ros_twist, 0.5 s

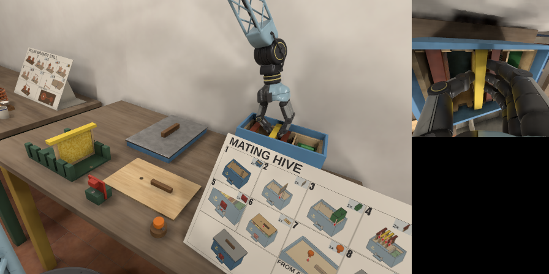R 541 -691 165, -13 -31 -94, -36 -87 33, 17, tips 0 -22 175, 30 17 178, 0 17 177, -30 17 178. Base. Camera -230 -459 514, 87 3 -49, 10 -99 11

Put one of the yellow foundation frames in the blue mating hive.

twist: {linear: {x: 0.004, y: 0.006, z: -0.015}, angular: {x: 0.00, y: 0.00, z: 0.00}}
gripper: {position: 0.002}
thumb: {thumb_x: 0.000, thumb_y: 0.000, thumb_z: 0.000}
index: {index_x: 0.000, index_y: 0.000, index_z: 0.000}
middle: {middle_x: 0.000, middle_y: 0.000, middle_z: 0.000}
ring: {ring_x: 0.000, ring_y: 0.000, ring_z: 0.000}
cmd_vel: {linear: {x: 0.000, y: 0.000}, angular: {z: 0.000}}
